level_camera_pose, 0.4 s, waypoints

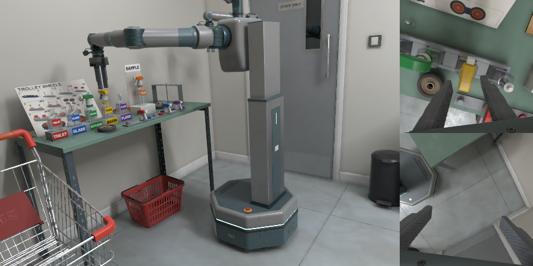R 85 5 2429, 0 100 0, -24 0 97, 125. L -572 155 1741, 0 100 0, 21 0 98, 52. Base. Camera 1222, -2 26 96, 100 8 0
R521501857500600500476500597125 L357539685500600500521500598052 B500500500

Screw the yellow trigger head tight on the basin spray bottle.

L357539685500600500424500565052
